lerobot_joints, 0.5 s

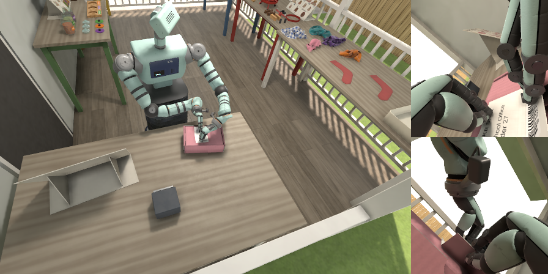R joints 61 -2 -73 81 4 -138 139, 511 80 900, 80 -26 -53, 51 -17 85, 0, tips 14 30 104, 19 41 105, 4 43 105. L joints 52 28 -21 79 104 -73 -27, 590 52 888, 13 -40 -90, -27 86 -43, 0, tips 12 -40 102, 19 -42 105, 3 -41 104. Torso joints 205. Base. Camera 1215 -290 1839, -53 31 -79, 42 90 7
{"right_j1.pos": 60.7, "right_j2.pos": -1.9, "right_j3.pos": -73.4, "right_j4.pos": 80.6, "right_j5.pos": 3.6, "right_j6.pos": -137.7, "right_j7.pos": 139.5, "right_grip.pos": 0, "right_thumb_x.pos": 13.6, "right_thumb_y.pos": 30.5, "right_thumb_z.pos": 104.3, "right_index_x.pos": 18.6, "right_index_y.pos": 40.7, "right_index_z.pos": 105.0, "right_middle_x.pos": 4.0, "right_middle_y.pos": 42.9, "right_middle_z.pos": 105.0, "left_j1.pos": 51.7, "left_j2.pos": 27.6, "left_j3.pos": -20.6, "left_j4.pos": 79.2, "left_j5.pos": 103.7, "left_j6.pos": -73.4, "left_j7.pos": -26.9, "left_grip.pos": 0, "left_thumb_x.pos": 11.8, "left_thumb_y.pos": -39.8, "left_thumb_z.pos": 102.4, "left_index_x.pos": 19.1, "left_index_y.pos": -41.6, "left_index_z.pos": 105.2, "left_middle_x.pos": 3.4, "left_middle_y.pos": -41.3, "left_middle_z.pos": 104.4, "t1.pos": 205.3, "forward.pos": 0.0, "left.pos": 0.0, "turn_left.pos": 0.0}

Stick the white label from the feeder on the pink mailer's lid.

{"right_j1.pos": 61.3, "right_j2.pos": -1.3, "right_j3.pos": -70.1, "right_j4.pos": 83.3, "right_j5.pos": 7.4, "right_j6.pos": -137.0, "right_j7.pos": 136.4, "right_grip.pos": 51, "right_thumb_x.pos": 12.4, "right_thumb_y.pos": 4.0, "right_thumb_z.pos": 103.3, "right_index_x.pos": 17.5, "right_index_y.pos": 64.8, "right_index_z.pos": 105.9, "right_middle_x.pos": 4.0, "right_middle_y.pos": 63.0, "right_middle_z.pos": 105.8, "left_j1.pos": 51.7, "left_j2.pos": 27.3, "left_j3.pos": -20.8, "left_j4.pos": 78.5, "left_j5.pos": 103.6, "left_j6.pos": -73.4, "left_j7.pos": -27.4, "left_grip.pos": 0, "left_thumb_x.pos": 14.0, "left_thumb_y.pos": -47.9, "left_thumb_z.pos": 99.3, "left_index_x.pos": 17.2, "left_index_y.pos": -33.7, "left_index_z.pos": 101.8, "left_middle_x.pos": 4.3, "left_middle_y.pos": -37.5, "left_middle_z.pos": 103.2, "t1.pos": 205.0, "forward.pos": 0.0, "left.pos": 0.0, "turn_left.pos": 0.0}
